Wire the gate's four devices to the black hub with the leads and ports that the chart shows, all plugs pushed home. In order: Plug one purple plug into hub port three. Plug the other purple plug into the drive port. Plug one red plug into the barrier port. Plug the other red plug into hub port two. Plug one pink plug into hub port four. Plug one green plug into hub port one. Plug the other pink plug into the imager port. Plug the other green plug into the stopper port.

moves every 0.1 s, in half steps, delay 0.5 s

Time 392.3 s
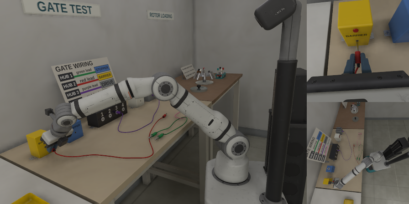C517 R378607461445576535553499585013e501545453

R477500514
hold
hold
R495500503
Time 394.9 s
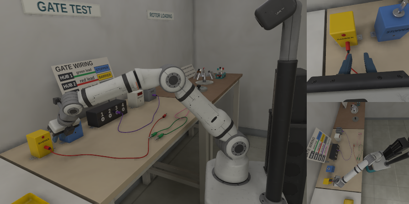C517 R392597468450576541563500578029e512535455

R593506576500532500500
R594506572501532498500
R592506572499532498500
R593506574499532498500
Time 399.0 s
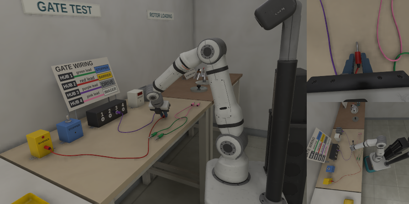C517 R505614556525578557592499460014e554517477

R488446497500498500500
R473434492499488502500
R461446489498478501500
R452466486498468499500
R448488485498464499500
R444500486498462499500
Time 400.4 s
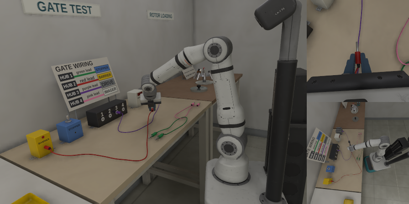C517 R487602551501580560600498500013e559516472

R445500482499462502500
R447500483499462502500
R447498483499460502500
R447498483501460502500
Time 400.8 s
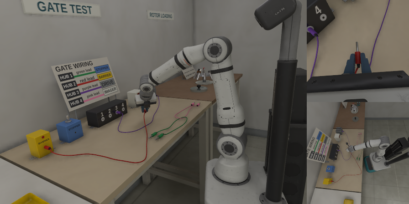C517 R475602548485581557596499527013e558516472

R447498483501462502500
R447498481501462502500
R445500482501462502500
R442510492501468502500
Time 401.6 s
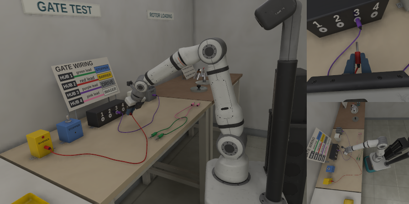C517 R452601540455580540566500575013e552518475

hold
hold
hold
hold
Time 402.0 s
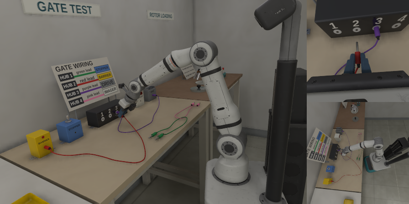C517 R442605541450580533555499584013e545520479

R489500511
R477498523499500502500
R472500525
R476500520
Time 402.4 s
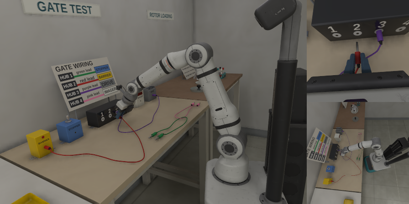C517 R439607543449580533554500584013e542521481

R477500514502500501500
R475500516
R475498516
R475498516
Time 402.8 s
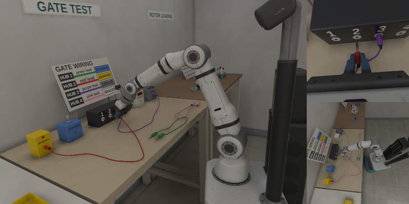C517 R436607545449580533554500584013e540522482

R472500517
R470498517
R475500514
hold
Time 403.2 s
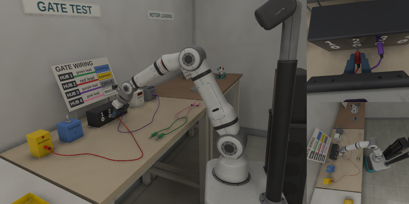C517 R431607549449580533554500584013e535525485

R488500507
hold
hold
R495500503
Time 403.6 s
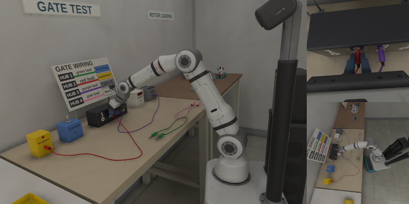C517 R428607551450580533554499584013e532526487

R501500498
R502500499
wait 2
R502500499500500500517
hold
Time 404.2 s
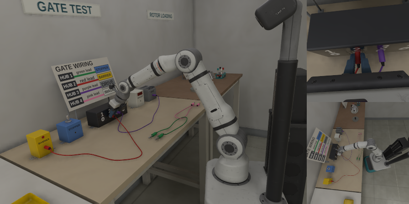C517 R428607551450580533554500584013e532527487

hold
R501498498
hold
hold
R510488494
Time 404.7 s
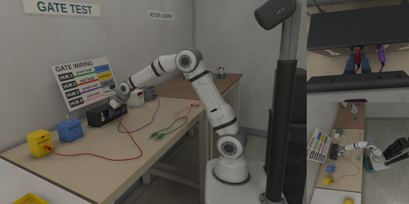C517 R428607551448579533554500584013e533526487

R527468485
R549454481500502500500
R568452488500510500500
R583468507498520499500
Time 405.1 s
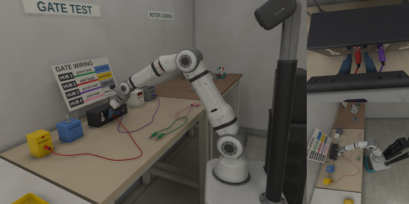C517 R428607551449579533554500584030e533526487

R598486529499530498500
R604504546499536498500
R604508552499540498500
R606508551500540500500
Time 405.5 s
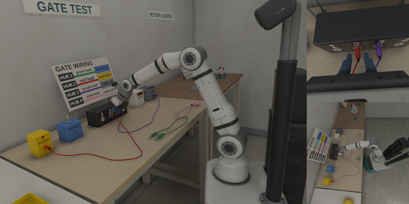C517 R433601548449579534554500584030e538523484

R606508551501540498500
R606510551501540498500
R606508553501542498500
R608508551501542498500
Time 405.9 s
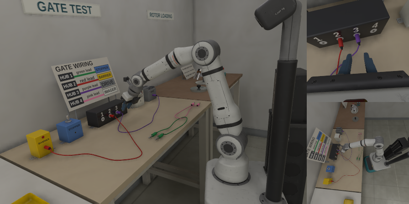C517 R454598554458580543571500570030e552518478

R606508551500540500500
R607510549500540500500
R607508549501540498500
R607506549501540498500
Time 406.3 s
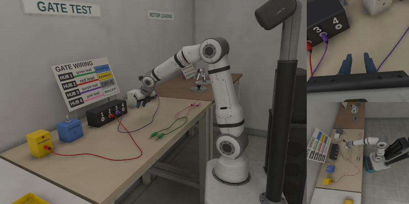C517 R475599564471580553588500548030e558517476

R607506549501540498500
R609508549501542498500
R607508549501542498500
R607508549501540498500
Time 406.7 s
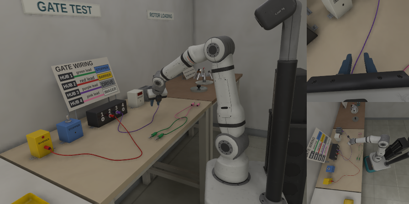C517 R497601574487580559598500521030e562516476

R607508547502540499500
R607508547502540499500
R605506546502540499500
R593506540501536498500
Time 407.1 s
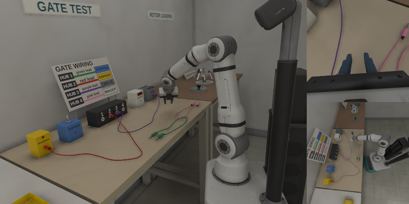C517 R516602582502580560600499497030e563516477

R572504531501528498500
R546504521501518498500
R522502510
hold
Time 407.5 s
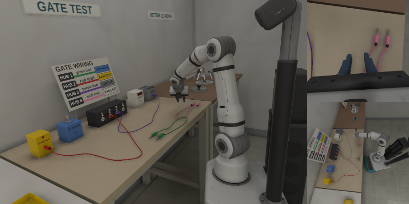C517 R541604592521579557594499466030e564517483

hold
R504518507502502501500
R510536515
R512546518
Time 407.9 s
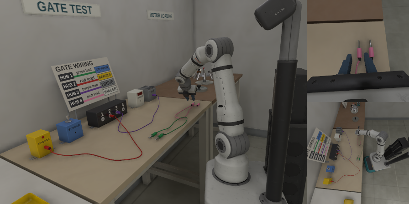C517 R553605597531579553587499451030e564518487

R507538512
R503524505
R501512502
hold
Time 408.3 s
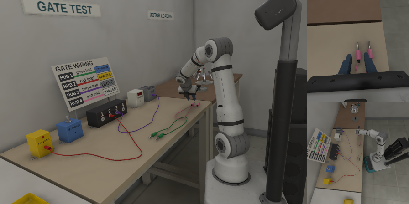C517 R554606598532578553587499450030e564518488

hold
R500500500500500500470
hold
hold
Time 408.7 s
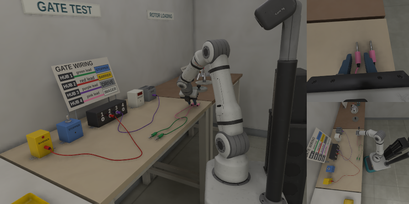C517 R556614601532578553586499450030e562520493

hold
hold
hold
hold
hold
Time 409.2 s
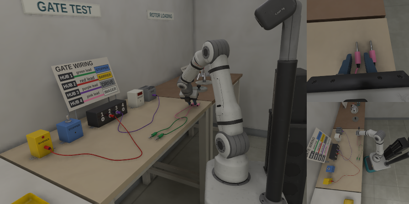C517 R556614601532578553586499450028e562520494

R495470496
R485440494498498499500
R463432483498488501500
R440450477498476501500
R423472470496466501500
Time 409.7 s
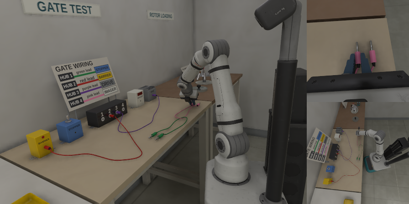C517 R556614601532578553586499450013e562520494

R416488468496460501500
R413500469496458501500
R414500467498458501500
R414500467498458501500
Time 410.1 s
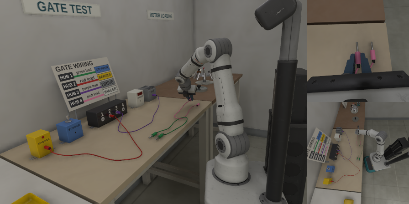C517 R551604599529579554589499454013e563518489

R414500466498458501500
R414500466498458501500
R412500465498458501500
R412500465498458501500
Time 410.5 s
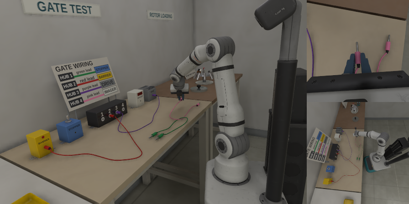C517 R534602593513581558598498480013e564517482

R412500465499458502500
R415500464499458502500
R415500464499458502500
R413498463499458502500
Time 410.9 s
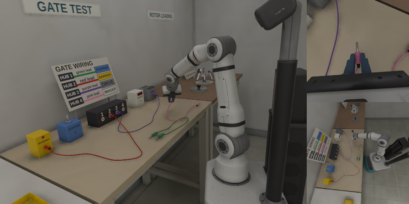C517 R514602585494582557599498513013e563516479

R413498463501458504500
R415500464501458504500
R415500464503458503500
R413500463503458503500
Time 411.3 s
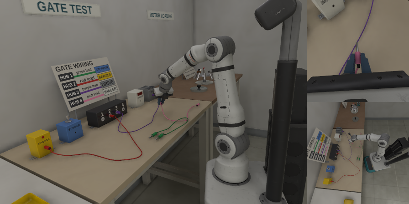C517 R499602578479582553593499538013e562516478

R415500464503460503500
R415506476501464502500
R417516491501472502500
R431524508501484502500
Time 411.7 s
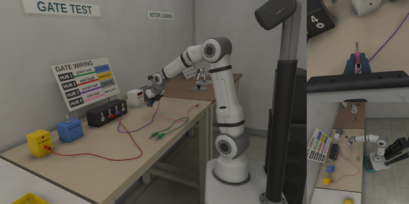C517 R481602571463581545578500563013e559517479

R450524515501492502500
R473514513
hold
hold
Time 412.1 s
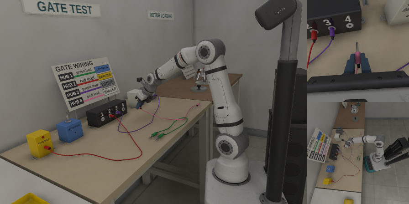C517 R464603565451580535558500581013e554518482

hold
R499500502
R490500512
R479500523
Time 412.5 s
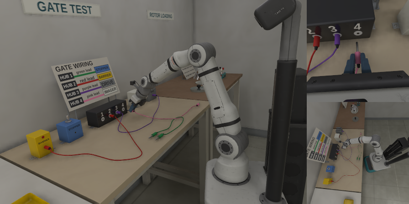C517 R455607567448579533553500584013e546522489

R472500525
R474500520
R475498516
R475500516
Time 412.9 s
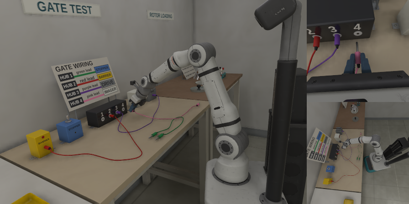C517 R455607568448579533554500584013e546522489

R475500516
R475500516
R472500517
R472500517501500502500
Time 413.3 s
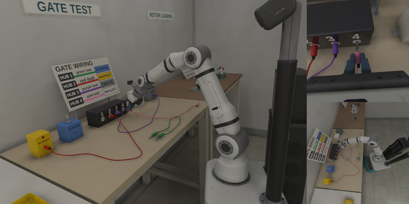C517 R449607573448579533554500584013e541525493

R477500516
R487500509
hold
hold
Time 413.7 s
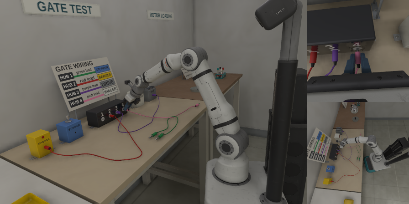C517 R445606575449580533554500584013e538527496

R495500503
R500500500
R502500499
hold
hold
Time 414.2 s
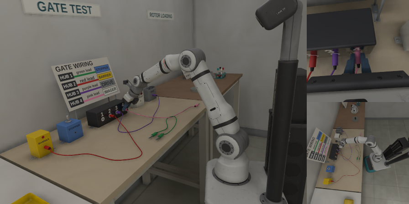C517 R444607576449580532554500584013e537528497

R502500499500500500517
hold
hold
hold
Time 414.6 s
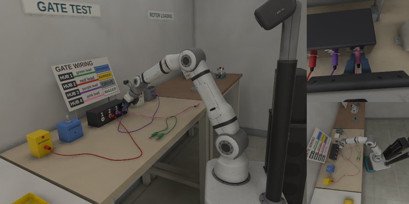C517 R444607576448579533554500584013e537527496

hold
hold
R502496499
R517480490
R533460478
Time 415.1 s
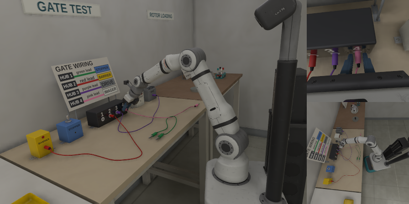C517 R444607576448579533554500584028e538527496

R548450462500494500500
R551456450500486500500
R545476442500474500500
R537494436500466500500
R530506436498462499500
